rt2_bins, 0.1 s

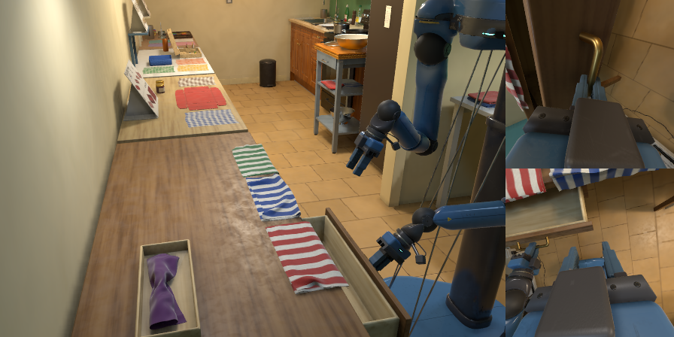R 376 -115 918, 47 0 -88, 0 -100 0, 46. L 422 151 701, 73 1 -68, -68 -1 -73, 12. Base. Camera 972 1114 1540, -17 -89 -42, -98 20 -2

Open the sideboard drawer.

0 128 128 128 128 128 128 131 117 128 128 128 128 128 235 128 128 128
